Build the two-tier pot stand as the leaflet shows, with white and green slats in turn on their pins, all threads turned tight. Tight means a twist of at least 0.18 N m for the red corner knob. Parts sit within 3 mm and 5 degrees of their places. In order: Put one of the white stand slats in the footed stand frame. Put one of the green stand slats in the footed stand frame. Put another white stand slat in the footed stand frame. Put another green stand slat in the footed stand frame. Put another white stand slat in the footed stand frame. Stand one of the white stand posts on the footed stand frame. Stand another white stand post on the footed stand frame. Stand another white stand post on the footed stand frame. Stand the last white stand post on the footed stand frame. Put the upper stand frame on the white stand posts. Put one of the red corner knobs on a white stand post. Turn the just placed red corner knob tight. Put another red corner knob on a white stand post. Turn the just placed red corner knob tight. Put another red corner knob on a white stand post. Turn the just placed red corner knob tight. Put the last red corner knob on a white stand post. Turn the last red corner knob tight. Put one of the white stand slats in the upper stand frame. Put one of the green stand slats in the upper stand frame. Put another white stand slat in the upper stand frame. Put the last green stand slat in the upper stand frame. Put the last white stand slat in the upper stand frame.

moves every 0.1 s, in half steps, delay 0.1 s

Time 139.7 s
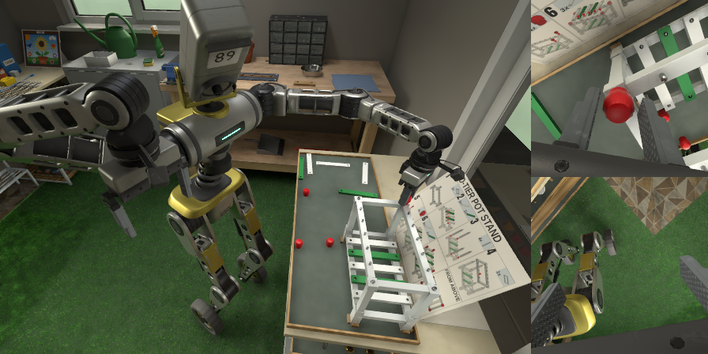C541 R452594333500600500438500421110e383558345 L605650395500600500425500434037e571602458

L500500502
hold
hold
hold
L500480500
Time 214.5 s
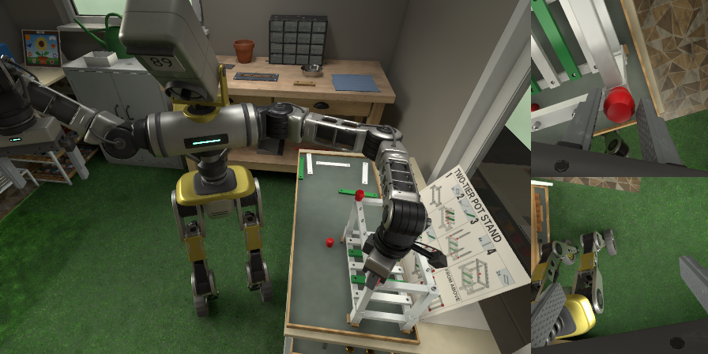C541 R389594356500600500403500477110e343558407 L563650331500600500443500418034e577603402

L500500500500390500500e498498500
L500500500500390500500
L500500500500388500500
Re500502500 L500500500500388500500e500498500
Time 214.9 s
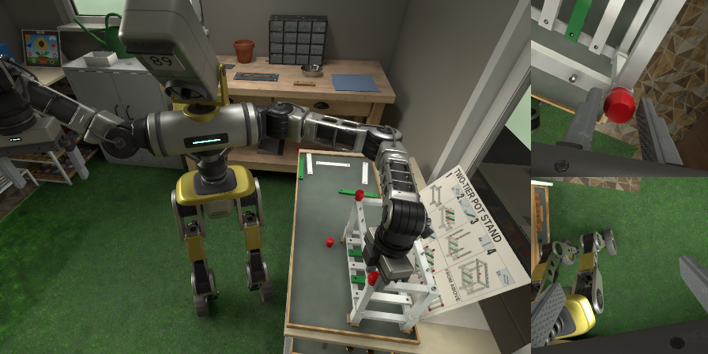C541 R389594356500600500403500477110e342558407 L563650331500600500522500402034e577603402

L500500500500388500500
L500500500500390500500
L500500500500390500500
Re500502500 L500500500500388500500e500496500
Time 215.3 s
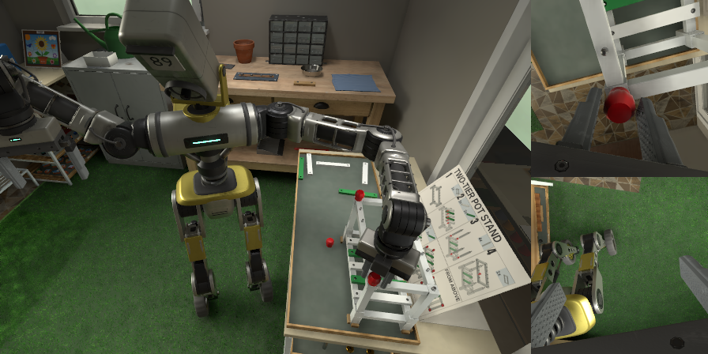C541 R389594356500600500403500477110e342558407 L563650331500600500587500451034e577604402

L500500500500388500500
L500498500500388500500
L500500500500390500500
L500502500500390500500e500500500
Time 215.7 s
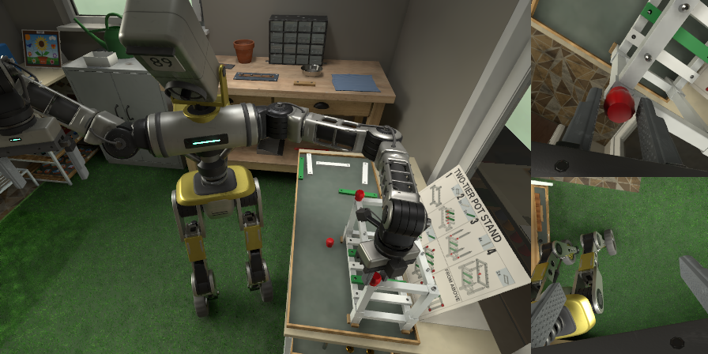C541 R389594356500600500403500477110e342559407 L563650331500600500595500531034e577603401

L500500500498388500500
L500500500498388500500
Re500502500 L500500500500388500500e500498500
L500500500500390500500
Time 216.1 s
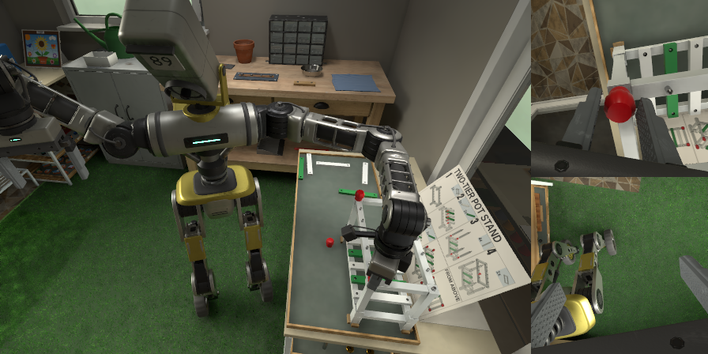C541 R389594356500600500403500477110e342558407 L563650331500600500541500591034e577604402

L500500500500404500500
L500500500500480500500
L500500500500564500465
L498500500500604500500e502496500
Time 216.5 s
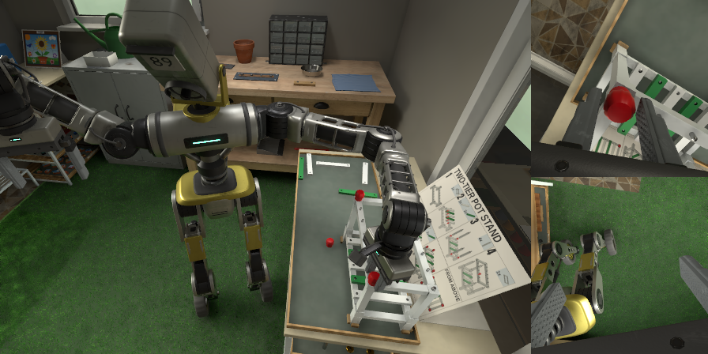C541 R389594356500600500403500477110e342559407 L563650331500600500487500599034e577604401

L500500500500612500500
L500500500500612500500
L500500500500612500500
Re500502500 L500500500500610500500e500496498
